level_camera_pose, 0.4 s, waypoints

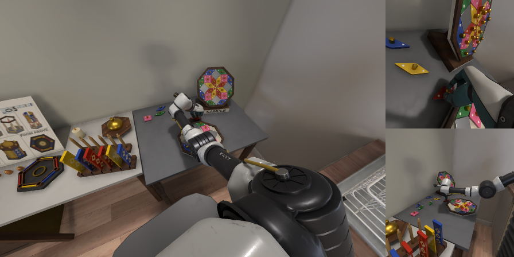R 34 627 638, 2 100 2, 79 -3 62, 1, tips 15 36 124, 16 59 125, 6 44 66, -9 41 57, -21 41 52. Base. Camera 1433, 2 76 64, 100 -2 0
R509657410502600502579497562001t500500500i500500500m500500500r500500500l500500500 B500500500

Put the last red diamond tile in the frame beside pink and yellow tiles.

R509651410503600502579497562000t501508498i501493498m500501497l500500499 B500501500
